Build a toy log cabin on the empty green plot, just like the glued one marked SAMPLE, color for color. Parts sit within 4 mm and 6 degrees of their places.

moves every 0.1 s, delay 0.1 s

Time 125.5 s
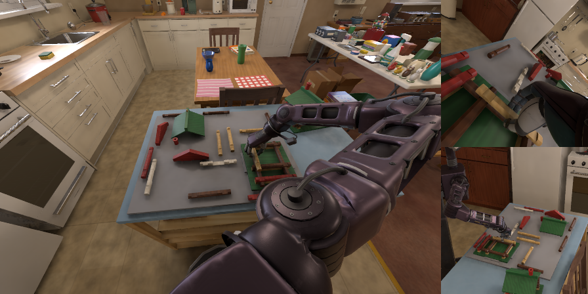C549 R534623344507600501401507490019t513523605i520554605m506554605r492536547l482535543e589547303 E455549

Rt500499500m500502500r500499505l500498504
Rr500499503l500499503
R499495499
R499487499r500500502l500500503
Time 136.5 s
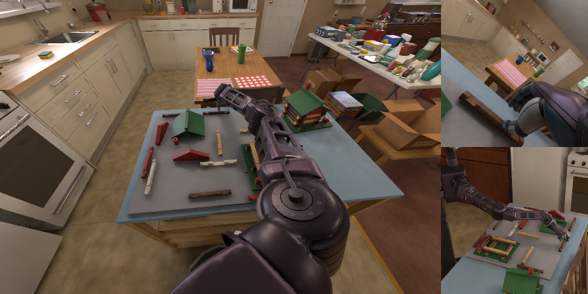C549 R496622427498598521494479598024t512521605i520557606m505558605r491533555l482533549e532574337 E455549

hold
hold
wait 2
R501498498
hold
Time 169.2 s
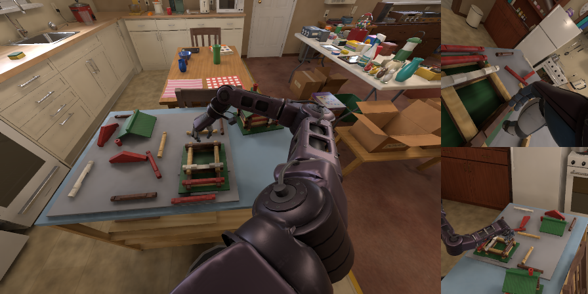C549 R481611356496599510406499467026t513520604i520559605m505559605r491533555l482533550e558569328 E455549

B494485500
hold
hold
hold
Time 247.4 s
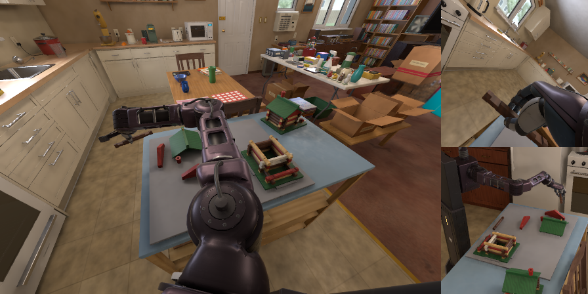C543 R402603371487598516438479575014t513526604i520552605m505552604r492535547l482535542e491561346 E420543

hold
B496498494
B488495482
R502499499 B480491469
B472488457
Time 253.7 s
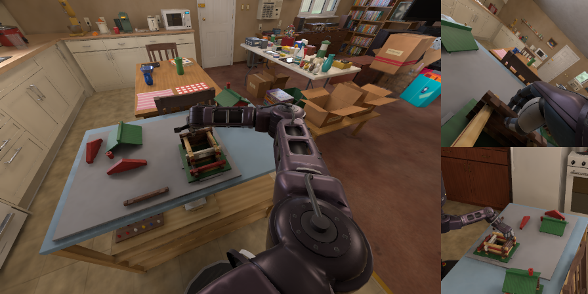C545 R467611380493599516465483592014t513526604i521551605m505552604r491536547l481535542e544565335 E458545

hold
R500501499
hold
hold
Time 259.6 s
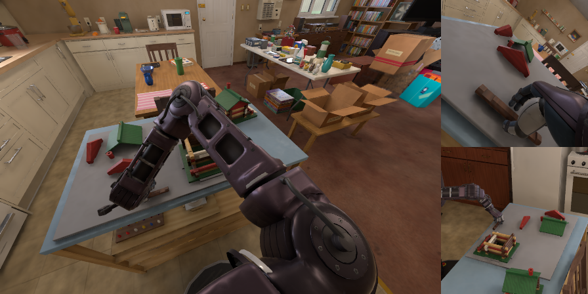C545 R431631314499600500461500592026t513520604i520558605m505559605r492534555l482533550e484546325 E458545

hold
Rt500505500i500495500m500495500
Rt500502500i500498500m500498500
Rt500506499i499497500m500498500r500500499l500500499
Rt500503500i500495500m500496500r500499500l501500500
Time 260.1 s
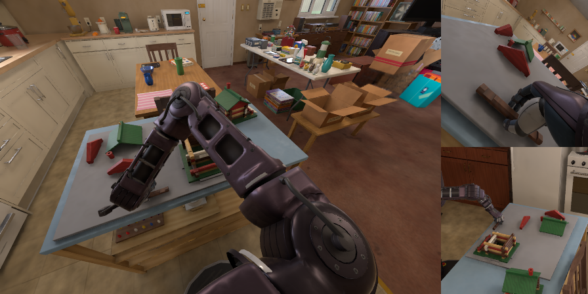C545 R431631314499600500461500592020t513523604i520555605m505556605r492534555l482533550e484547325 E458545

hold
Rt500497501i501500500m500496501r500500501l500500501
Rt500501500i500499500m499500500
Rt501507498i499496499m500499499r500501499l500500499
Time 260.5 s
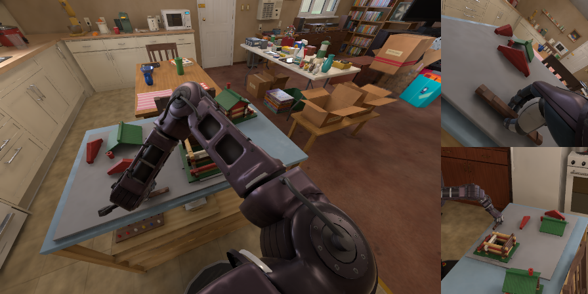C545 R431631314499600500461500592017t513524605i520553606m505553605r492533555l482533550e484547325 E458545

Rt501512496i499493498m500496497r500500497l500500498
Rt501513496i499493497m500494497l501500498
R500498499r500500498l501500498e498496498
R500491499i498493498r500500498l501500498
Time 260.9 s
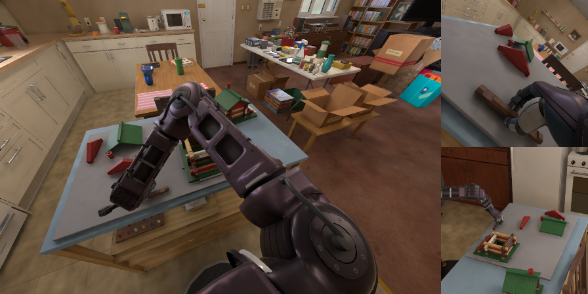C545 R431631314499600500461500592014t513526604i520552605m505552604r492534553l482533548e484547325 E458545

R500481500r500500498
R499468504r500500498l500500498
R499459510
R499457522r500500498l500500498e521470503
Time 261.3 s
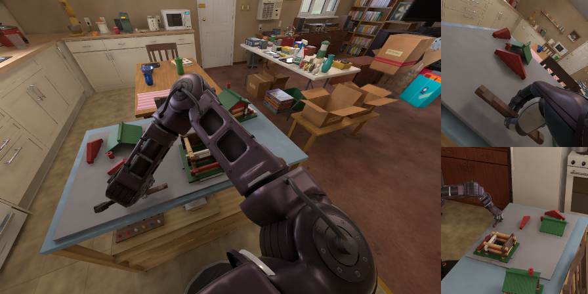C545 R431624315499600500461500592014t512526604i519552605m505552604r492534551l483533546e486541325 E458545

R498461534
R497472545500501499500
R496482552m500495499r500501498l500501499
R497491556
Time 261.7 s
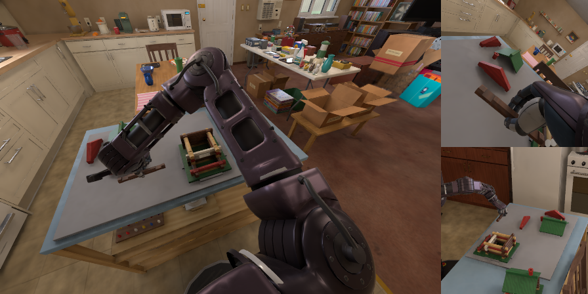C545 R430609328500600500461500592014t512526604i519552605m505552604r492533549l482533544e495532327 E458545

R500496556e519515512
R510499553e523517513
R522500549501501501500e531520515
R536500536
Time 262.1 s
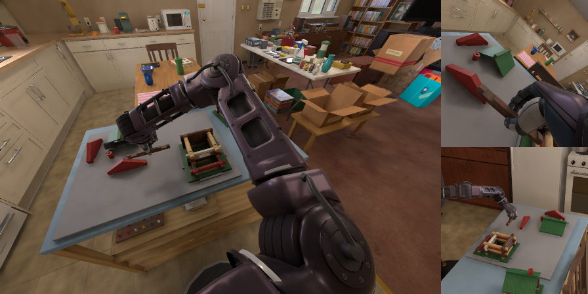C545 R431607351500600499461501592014t512526604i519552605m506552605r492534548l482534544e503536331 E458545

R548500522
R554500507
R556499497500501500500e558507503
R556499491e560510499
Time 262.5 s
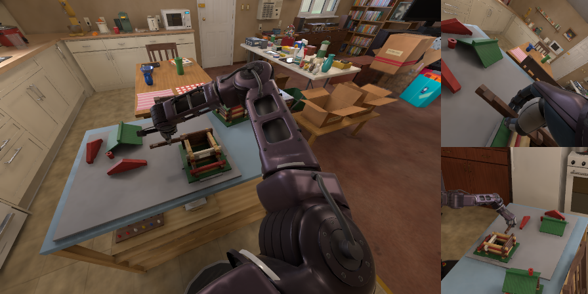C545 R448607361499600500462500592014t512526604i519552605m506552605r492534548l482534544e522540336 E458545

R556500489e559508494
R551500489e553507490
R545500490
R532502492
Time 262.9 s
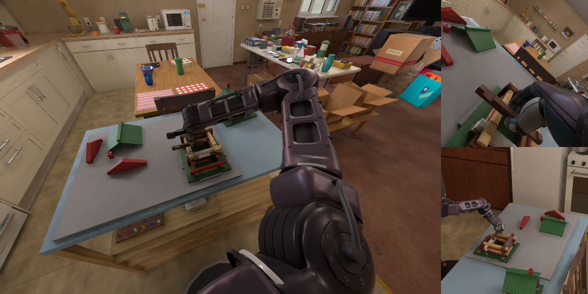C545 R471607358499600500463499593014t512526604i519552605m506552605r492534548l482534544e546543334 E458545

R521503494
R510503497
hold
hold
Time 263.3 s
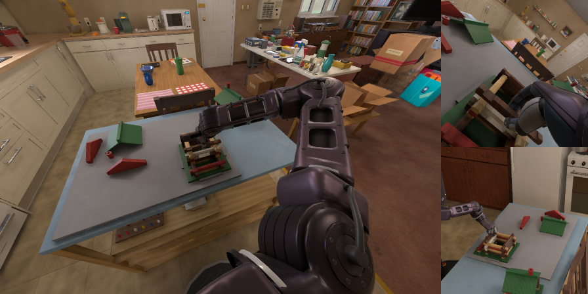C545 R481607356499600500463500593014t512526604i519552605m506552605r492534548l482534544e556546331 E458545

R499499499
hold
R499502499500501499500
R499507499499502499500
R498510499
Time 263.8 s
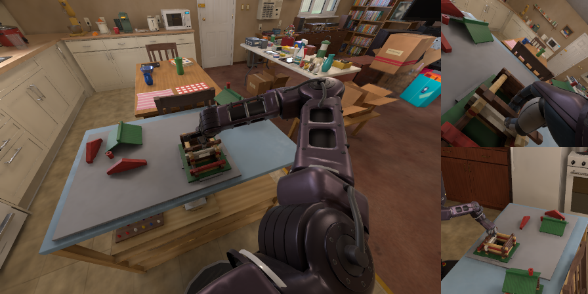C545 R481608356500600500463500593014t512526604i519552605m506552605r492534548l482534544e556546331 E458545

R499508500500501499500
R500506499
R500504499
R499502499
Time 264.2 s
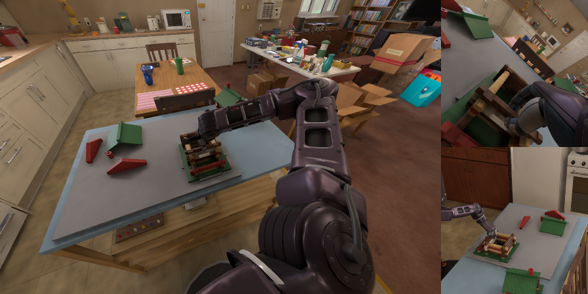C545 R481611356501600499465501594014t512526604i519552605m506552605r492534548l482534544e554547332 E458545

R499501499
hold
hold
Rt500509498i500495499m499496499r500501500l500501499
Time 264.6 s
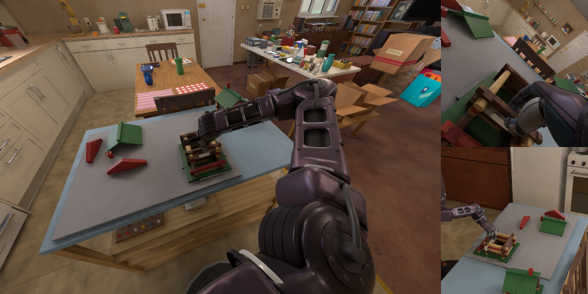C545 R481612356501600499465501594014t512526604i519552605m505552605r492534548l482534544e554547332 E458545

Rt500503499i500498499m500499499l500501500
Rt500499500i500501500m500501500r500499500l500499500
Rt500497500i499503500m500503500r500499500l500499500
Rt500496500i499505500m500505500
Rm500504500
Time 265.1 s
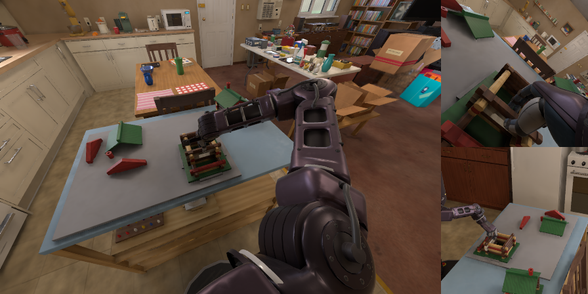C545 R481612356501600499465501594018t512524604i520553605m505554605r492534548l482534543e554547332 E458545

Ri500504500m500503500r500500503l500500501
Ri501502500r500499503l501499504
R500498499m500501500r500500505
R500491499
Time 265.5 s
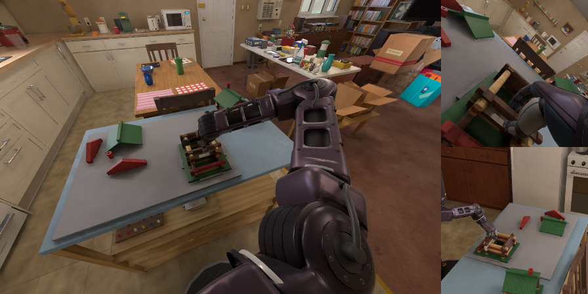C545 R481612356501600499465501594025t512521604i519558605m505558605r492533551l482533546e554547332 E458545

R497483499r500500503l500500501
R485479497l500500501
R470480495t501498500i500501500m500501500r500500502l500500501
R456486494l500500501
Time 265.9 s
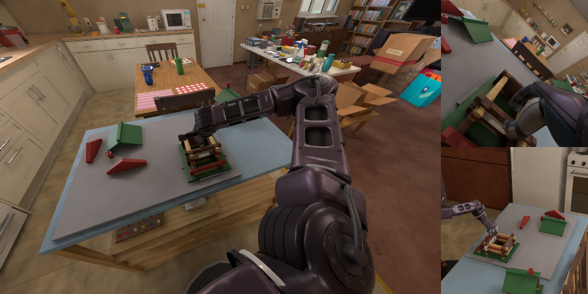C545 R477606356501600499465501594026t512520604i520558605m505559605r492533554l482533548e552545332 E458545

R448492494l500500502
R445497493500499501500
R445498493
R446500492e446496500
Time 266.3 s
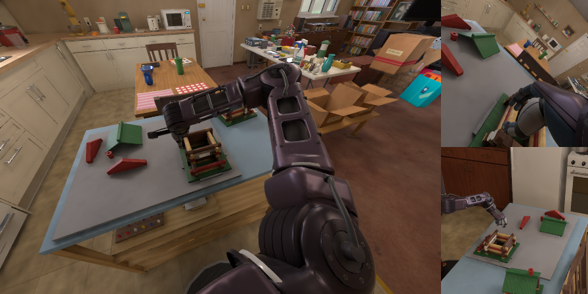C545 R456603354501600499464501593028t513519604i520559605m505559605r492534555l482533550e533540336 E458545

R445500492
R444499492
R445500492501500501500
R446499493
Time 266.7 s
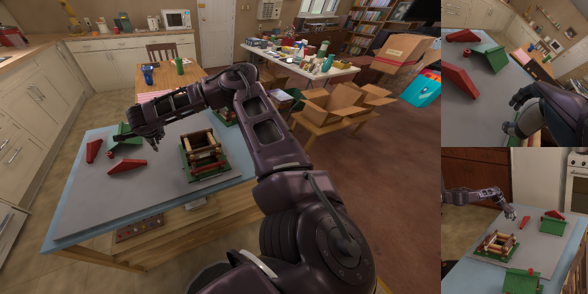C545 R434603351501600499464502593028t513519604i520559605m505559605r492534555l482533550e511540334 E458545

R446500493e449506482
R446502492
R446506492
R454513494
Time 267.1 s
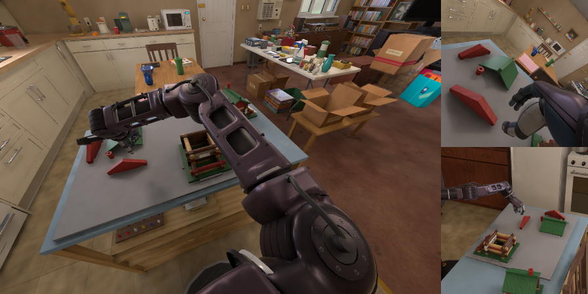C545 R411604348500600499464501593028t513519604i520559605m505559605r492534555l482533550e489543327 E458545

R465518496
R479519498
R490516499
R498509500
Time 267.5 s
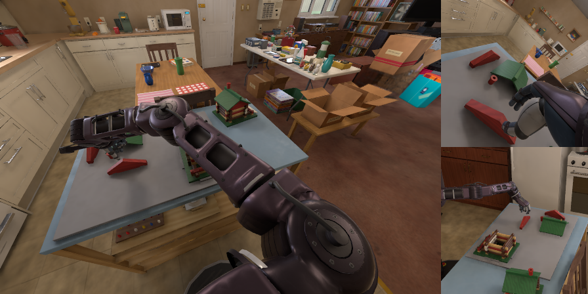C545 R399611346500600499464501593028t513519604i520559605m505559605r492534555l482533550e475552318 E458545

hold
hold
R500499499501500500500
hold
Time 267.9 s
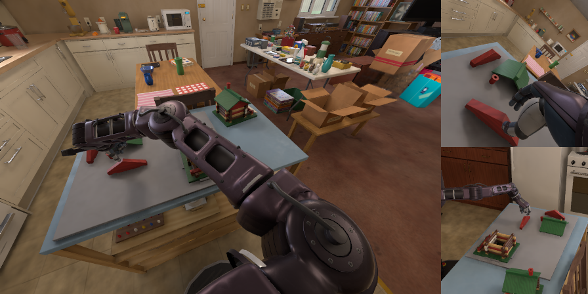C545 R398613347500600499464501593028t513519604i520559605m505559605r492534555l482533550e473554317 E458545

hold
R500503499
R500507499
R501513499501499500500
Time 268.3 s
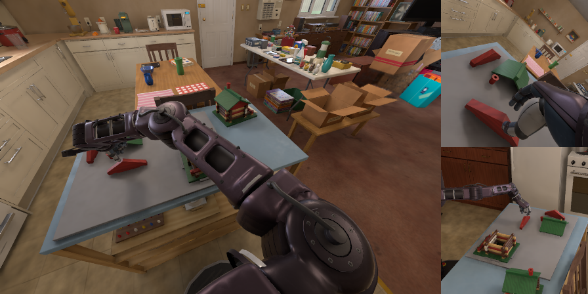C545 R398614347500600500464500593028t513519604i520559605m505559605r492534555l482533550e473554317 E458545

R501516499
R501517499
R500515499
R499511499
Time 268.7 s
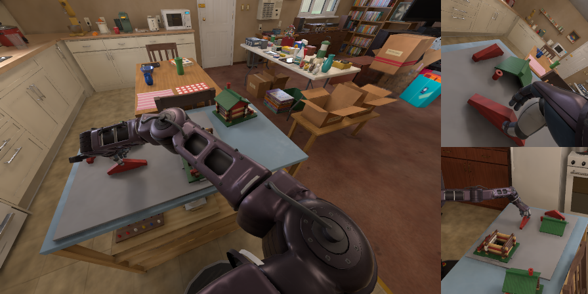C545 R398620347500600501463499593028t513519604i520559605m505559605r492534555l482533550e473558317 E458545

R500509498e496502497
Re497499498
hold
hold
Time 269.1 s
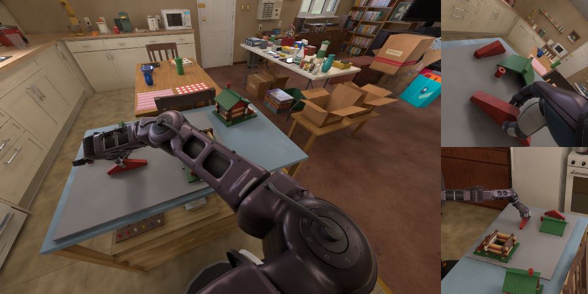C545 R398623347500600501463499593028t513519604i520559605m505559605r492534555l482533550e472559316 E458545

Rt500505500i500494500m500494500
Rt500506500i500495500m500496500
Rt500505499i500497499m500497499r500500499l500500499
Rt500502500i500495500m500495500r499500500l501500500
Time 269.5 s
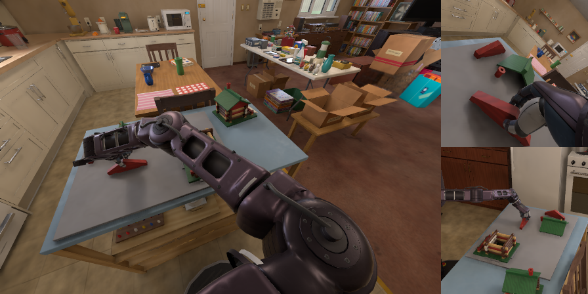C545 R398623347500600501463499593020t513523604i520555605m505555605r492534555l482533550e472559316 E458545

R500500499t500502500
Rm500496500l500500501
Rt500501500i500499500m500500499
Rt500507498i499497498m500498498r500500499l500500499
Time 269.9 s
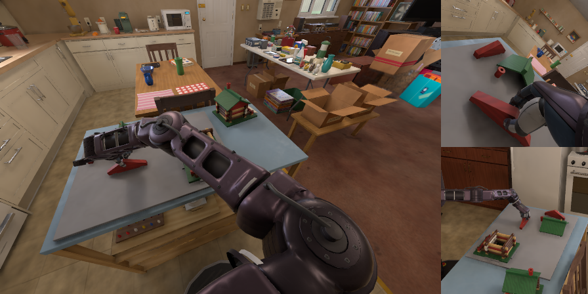C545 R398623347500600501463499593016t513523604i520552606m505552605r491534555l482533550e472560316 E458545

Rt501512497i499495498m500496498r500500497l501500498
Rt501512496m500495498
R500497499t501512497i499494498m499494498l501500498
R500490499i499493498r500500498l501500498
R501480499t501511497r500500498
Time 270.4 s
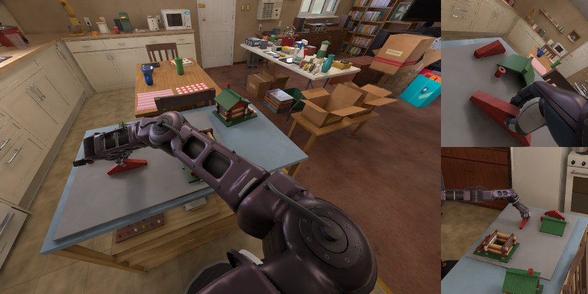C545 R398623347500600501463499593014t513526604i520552605m505552605r491533553l482533548e472559316 E458545

R504468499500497500500r500500498l500500498
R509458500500492500500
R517458501500487500500r500500498l500500498
R524462501500483500500
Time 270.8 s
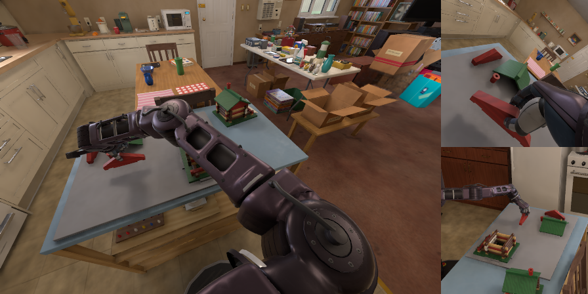C545 R400612347500600501459499591014t513525604i520552605m505551605r492533551l482533546e477552320 E458545

R531471502500480500500
R535478502499480500500r500501498l500501499e548481522
R539485502499480500500
R541491502500480499500
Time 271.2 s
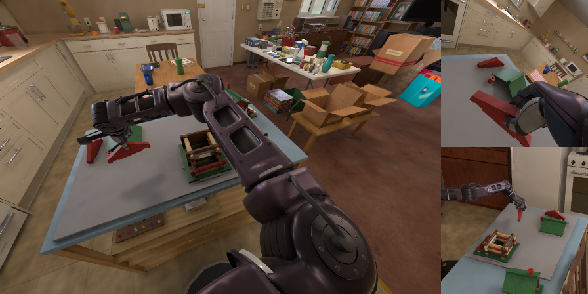C545 R411599348499600501437499578014t513525604i520552605m505551605r492533549l482533544e494543329 E458545

R541496503500480499500
R541498503499480500500
R541499504499480500500
R542499505500479500500
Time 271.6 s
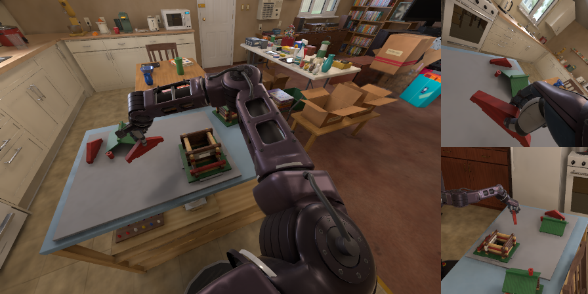C545 R428597350499600501418499557014t513525604i520552605m505551605r492534548l482534543e514541335 E458545

R541500507500480500500e545504501
R541500508500480499500
R540500510500480499500
R540500511500480500500
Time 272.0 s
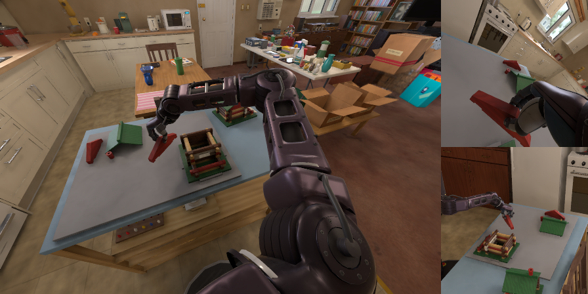C545 R445597353499600501405499531014t513525604i520552605m505551605r492534548l482534543e533543336 E458545

R540500514499480500500
R539499515500480500500
R537499516500480499500
R536499518500480499500
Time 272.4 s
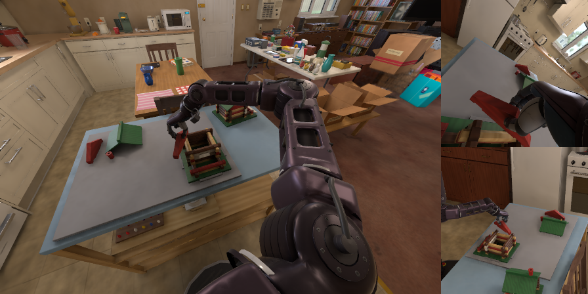C545 R461597359499600500400499504014t513525604i520552605m505551605r492534548l482534543e546549335 E458545

R536499519500479500500
R536500520500480500500
R536500520501483500500e500502501
R535500519501487499500
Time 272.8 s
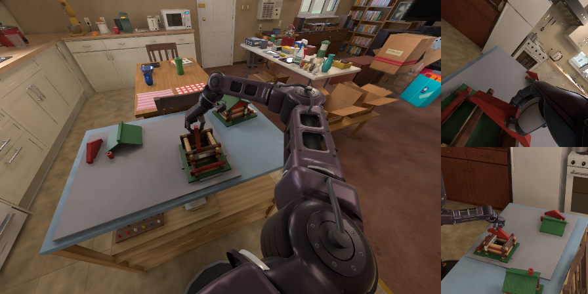C545 R476597367499600499403498475014t513525604i520552605m505551605r492534548l482534543e550553334 E458545

R528501515501492499500
R519503510500496499500t500512497m500495499r500501499l500501499
R509502505
hold
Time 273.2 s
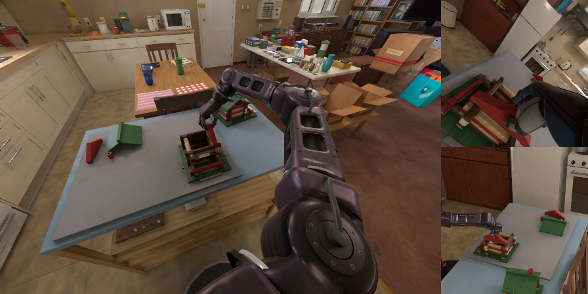C545 R488598373499600500407498463014t513525604i520552605m505552605r492534548l482534543e550553334 E458545

hold
Rt501512496m500494497r500501500
hold
R498500498502500497500
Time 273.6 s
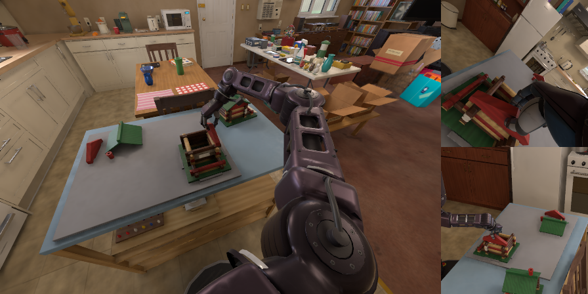C545 R489598374499600500407499463014t512526604i520551605m505552606r492535547l482535543e550553334 E458545

R496502497506501493500
R495504495508501490500
R495505494508501488500
R495505496507501490500
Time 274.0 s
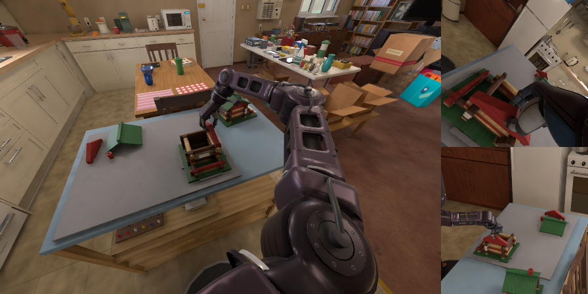C545 R488599374508600506407509464014t512525604i520551605m505552605r492536547l482535543e550552334 E458545

R497505498
R499504498
R498502497
R499500498499500503500
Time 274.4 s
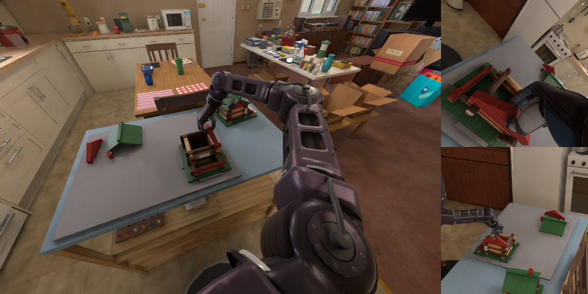C545 R487602373516598512408520465014t512526604i520551605m505552605r492536547l482535543e549552334 E458545

R501500500497500508500
R506500501496500511500
R507500502495500513500
R506500502496500511500
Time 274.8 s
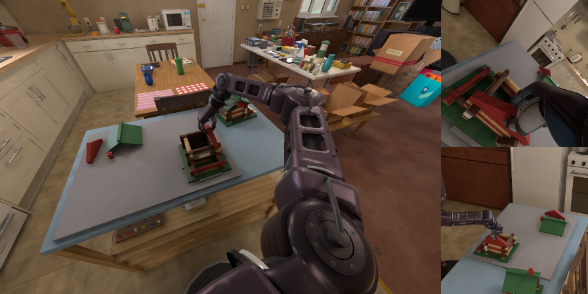C545 R487602373508599508407510465014t512525604i520551605m505552605r492536547l482535543e551553333 E458545

R503500500
Rt502512496m500495498
hold
hold
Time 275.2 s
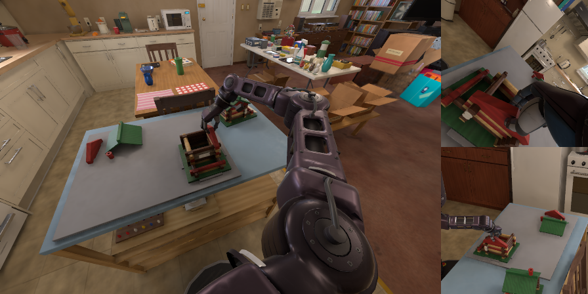C545 R489602374498600505406500465014t512525604i520551605m505552605r492536547l482535543e553555333 E458545

Rt502509498i499495499m500496499
Rt500503499i500498499m500499499
Rt500499500i500501500m500501500
Rt500497500i500503500m500503500
